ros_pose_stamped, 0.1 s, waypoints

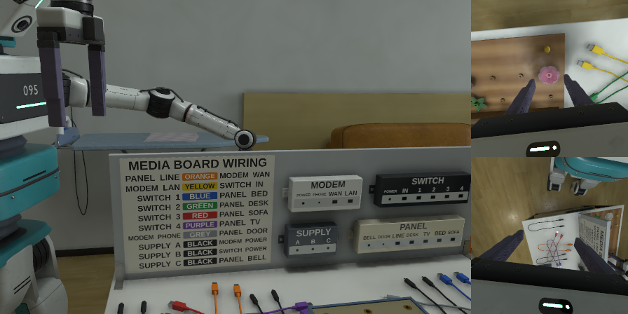R 342 -149 453, 0 0 -100, 0 100 0, 128. L 591 372 60, 6 -14 -99, 93 37 0, 72. Base. Camera 692 -777 538, -12 97 -23, 99 13 2
right_pose: {position: {x: 0.3415, y: -0.1495, z: 0.4526}, orientation: {x: 0.000, y: 1.000, z: 0.000, w: 0.000}}
right_gripper: {position: 0.1280}
left_pose: {position: {x: 0.5915, y: 0.3719, z: 0.0600}, orientation: {x: 0.562, y: 0.824, z: -0.043, w: 0.063}}
left_gripper: {position: 0.0716}
base: {forward: 0.0000, left: 0.0000, turn_left: 0.000}

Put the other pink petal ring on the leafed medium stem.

right_pose: {position: {x: 0.3414, y: -0.1497, z: 0.4528}, orientation: {x: 0.000, y: 1.000, z: 0.000, w: 0.000}}
left_pose: {position: {x: 0.5899, y: 0.3740, z: 0.0337}, orientation: {x: 0.567, y: 0.820, z: -0.043, w: 0.063}}
base: {forward: 0.0002, left: -0.0001, turn_left: 0.000}
